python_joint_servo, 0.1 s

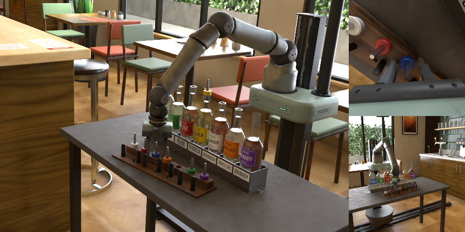R joints 4 65 0 75 -1 40 -56, 658 -47 48, 0 0 -100, -79 61 0, 47. Torso joints 588. Base. Camera 1641 1233 749, -60 -73 -32, -78 62 6
arm.servo_j([0.078, 1.136, 0.005, 1.311, -0.013, 0.695, -0.981])
arm.gripper.move(0.047)
torso.move(0.588)
base.move(0.000, 0.000, 0.000)

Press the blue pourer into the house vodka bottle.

arm.gripper.move(0.019)
